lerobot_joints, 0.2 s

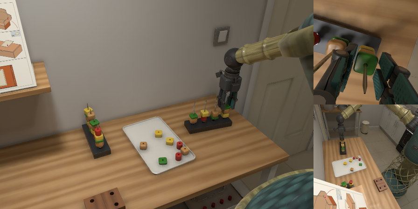R joints 129 48 19 83 -55 -58 22, 790 -564 108, 0 0 -100, -23 -97 0, 38. Torso joints 680. Base. Camera 30 260 814, 72 -42 -55, -50 -86 1
{"j1.pos": 128.8, "j2.pos": 48.0, "j3.pos": 19.5, "j4.pos": 83.3, "j5.pos": -55.2, "j6.pos": -58.0, "j7.pos": 22.3, "grip.pos": 34, "t1.pos": 679.9, "forward.pos": 0.0, "left.pos": 0.0, "turn_left.pos": 0.0}

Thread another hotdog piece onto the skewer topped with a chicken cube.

{"j1.pos": 130.3, "j2.pos": 47.9, "j3.pos": 19.2, "j4.pos": 83.5, "j5.pos": -54.8, "j6.pos": -59.0, "j7.pos": 22.2, "grip.pos": 34, "t1.pos": 680.0, "forward.pos": 0.0, "left.pos": 0.0, "turn_left.pos": 0.0}
